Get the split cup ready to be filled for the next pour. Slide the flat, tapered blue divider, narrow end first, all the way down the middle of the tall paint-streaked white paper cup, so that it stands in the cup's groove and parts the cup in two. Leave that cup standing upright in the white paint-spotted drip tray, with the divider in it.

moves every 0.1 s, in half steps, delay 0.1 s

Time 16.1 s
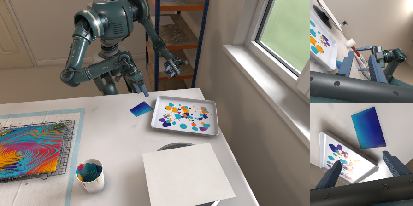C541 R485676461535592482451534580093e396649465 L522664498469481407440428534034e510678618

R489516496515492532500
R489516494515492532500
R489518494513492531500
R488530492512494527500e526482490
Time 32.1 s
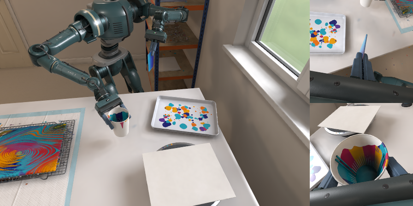C541 R466667407563550441432499427084e365616465 L497635500476574438407500536001e547612596

R539502607501464498500
R539502609500464500500
R538502611500464500500
R535504608502466501500
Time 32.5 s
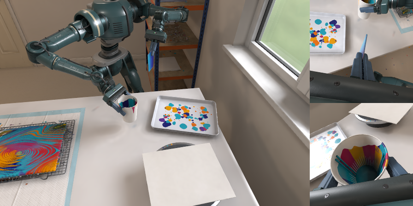C541 R475667431577550460454499411084e364614466 L497635500476574438407500536001e547612596

R533510601502466501500
R529528587500470500500
R524546571500476500500
R516550554500482500500
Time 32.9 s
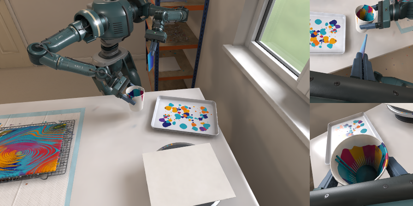C541 R481670450583550477473500404084e365617465 L497635500476574438407500536001e547612596

R509542537500488500500
R505522518500494500500
R502508507
hold
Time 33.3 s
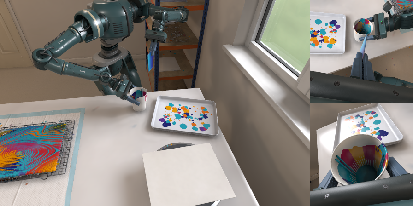C541 R484679458585550485483500401084e367623465 L497635500476574438407500536001e547612596

hold
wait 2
R499502497
R501506498
R500510500
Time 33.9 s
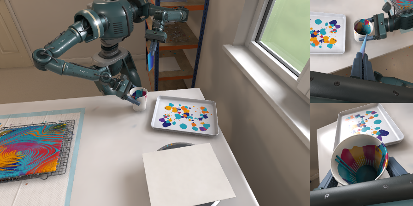C541 R484680458585550485483500402084e368624465 L497635500476574438407500536001e547612596

R500512500
R500512500
R500512500
R500498500
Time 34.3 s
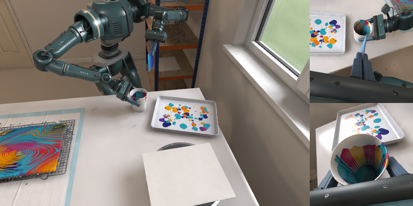C541 R484682458585550485483500401084e368625465 L497635500476574437407500536001e547612596

hold
hold
hold
hold
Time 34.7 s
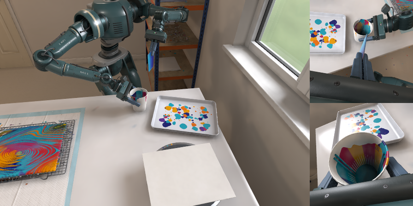C541 R484681458585550485483500402084e368625465 L497635500476574438407500536001e547612596

hold
R500500500500500500526
hold
hold
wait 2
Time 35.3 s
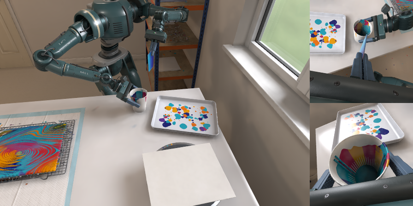C541 R484681458585550485483500402109e368625465 L497635500476574438407500536001e547612596

hold
R493492502
R480478504
R467462506 L495502490
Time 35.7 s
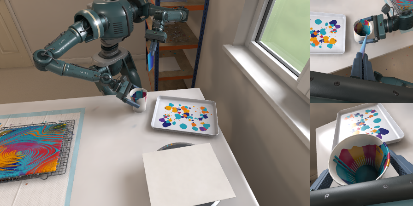C541 R483680458585550485483500402110e366622465 L497635499476574438407500536001e547612596

R456452505 L487508469
R456452492502504501500 L476514444
R460460475503512503500 L469518425
R468468454504520508500 L463520413
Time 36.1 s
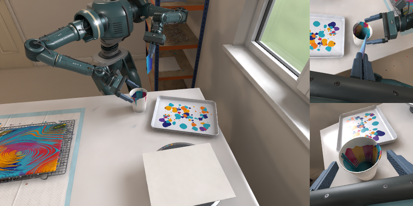C541 R474670458584551483480500402110e360607468 L493637491476574438407499536001e542613586

R476478438505526510500 L462520408
R480484426505530512500 L462520408
R481484421505532512500 L462520408
R480484424506530513500 L467518420
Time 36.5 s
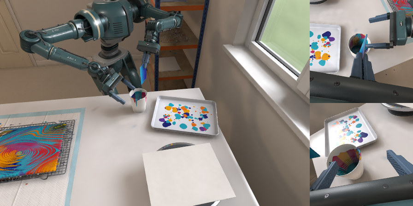C541 R469665444575558469461501408110e359602469 L485641471476575438407499536001e529614569

R480484426506530513500 L472516436
R482486438505526512500 L484510459
R487490450503522509500 L493502481
R491494468503516505500
